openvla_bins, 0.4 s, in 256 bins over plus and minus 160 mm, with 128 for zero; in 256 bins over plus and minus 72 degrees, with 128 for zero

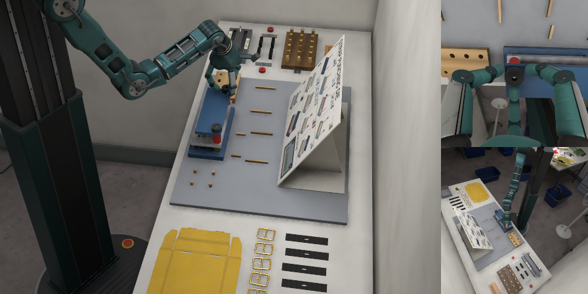R 18 -188 2014, 2 74 68, -61 54 -58, 39, tips 0 -28 152, 24 14 152, -24 14 152. Base. Camera 1358, -2 -73 -68

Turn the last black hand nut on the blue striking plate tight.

128 128 128 127 71 76 71 128 128 128 128 128 128 128 128 128 128 128 128
